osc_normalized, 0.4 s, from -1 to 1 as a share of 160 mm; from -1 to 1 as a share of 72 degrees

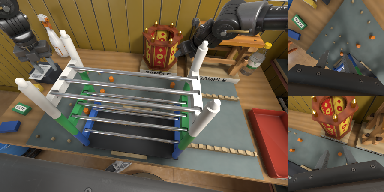R 711 -87 282, 51 30 -80, 52 -86 0, 45. L 513 505 281, 0 0 -100, 49 -87 0, 44. Base. Head 9 54. Camera 123 10 716, 57 9 -81, 15 -99 0

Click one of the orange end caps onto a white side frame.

[0.015, -0.008, -0.675, 0.007, -0.003, -0.002, 0.18, 0.000, 0.000, 0.000, 0.000, 0.000, 0.000, 0.19, 0.000, 0.000, 0.000, 0.000, 0.000]
